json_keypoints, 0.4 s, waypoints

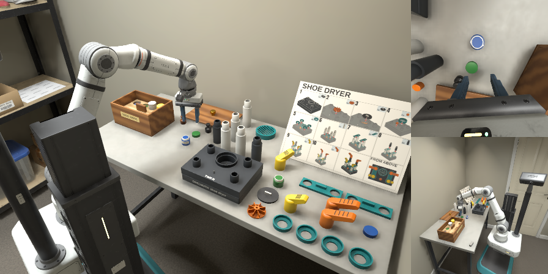R 72 -552 78, 0 -1 -100, 83 55 0, 50. Base. Camera -858 155 752, 64 -54 -55, -67 -74 -4
{"arm": {"points": [71.4, -551.4, 198.1, 42.6, -571.7, 78.2, 101.0, -533.2, 78.1]}, "base": [0.0, 0.0, 0.000]}

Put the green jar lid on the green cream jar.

{"arm": {"points": [48.8, -556.3, 177.1, 18.5, -576.9, 57.1, 80.1, -537.8, 57.0]}, "base": [-0.1, 0.0, 0.000]}
